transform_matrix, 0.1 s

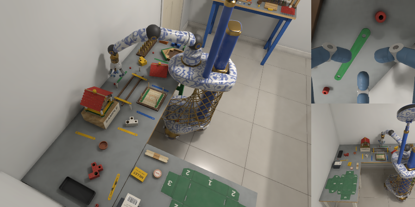R 622 170 53, -1 1 -100, 97 -26 -1, 35, tips 0 -26 132, 22 13 132, -22 13 133. Base. Camera 140 1222 1183, 9 -59 -80, -98 -19 3
matrix: 0.261 0.965 -0.005 0.622 0.965 -0.260 0.009 0.170 0.008 -0.008 -1.000 0.053; gripper: 0.035; thumb: 0.000 -0.026 0.132; index: 0.022 0.013 0.132; middle: -0.022 0.013 0.133
base: 0.000 0.000 0.000

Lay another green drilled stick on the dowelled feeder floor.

matrix: 0.255 0.967 -0.001 0.622 0.967 -0.255 0.010 0.171 0.009 -0.004 -1.000 0.053; gripper: 0.036; middle: -0.021 0.013 0.132
